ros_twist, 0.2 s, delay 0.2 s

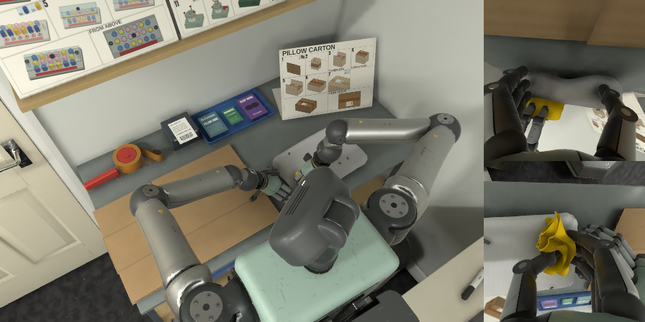R 394 -281 79, 14 11 -98, -15 98 9, 10, tips 0 -11 142, 23 10 146, 0 17 147, -23 10 145. L 448 -228 40, 2 -71 -71, 100 2 0, 111, tips 0 65 145, 23 -63 146, 0 -63 147, -23 -63 147. Camera -99 259 1258, 49 -27 -83, -48 -88 1

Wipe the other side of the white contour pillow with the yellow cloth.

right_twist: {linear: {x: 0.003, y: 0.002, z: -0.002}, angular: {x: 0.00, y: 0.00, z: 0.00}}
right_gripper: {position: 0.000}
right_thumb: {thumb_x: 0.000, thumb_y: 0.000, thumb_z: 0.000}
right_index: {index_x: 0.000, index_y: 0.000, index_z: 0.000}
right_middle: {middle_x: 0.000, middle_y: 0.000, middle_z: 0.000}
right_ring: {ring_x: 0.000, ring_y: 0.000, ring_z: 0.000}
left_twist: {linear: {x: 0.000, y: 0.000, z: 0.000}, angular: {x: 0.00, y: 0.00, z: 0.00}}
left_gripper: {position: 0.109}
left_thumb: {thumb_x: 0.000, thumb_y: 0.000, thumb_z: 0.000}
left_index: {index_x: 0.000, index_y: 0.000, index_z: 0.000}
left_middle: {middle_x: 0.000, middle_y: 0.000, middle_z: 0.000}
left_ring: {ring_x: 0.000, ring_y: 0.000, ring_z: 0.000}
